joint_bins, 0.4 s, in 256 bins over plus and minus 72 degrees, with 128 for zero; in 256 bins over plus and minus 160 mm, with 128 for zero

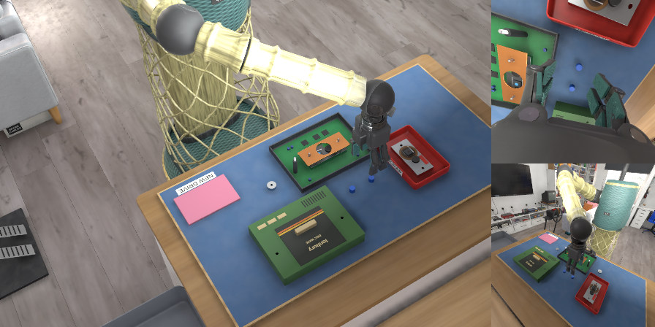R joints 109 9 55 71 -59 -69 -39, 879 53 104, -2 0 -100, 100 -3 -2, 67. Torso joints 679. Camera 1656 -651 1429, -56 25 -79, 51 85 -9

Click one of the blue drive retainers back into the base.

122 125 127 123 126 131 127 152 128
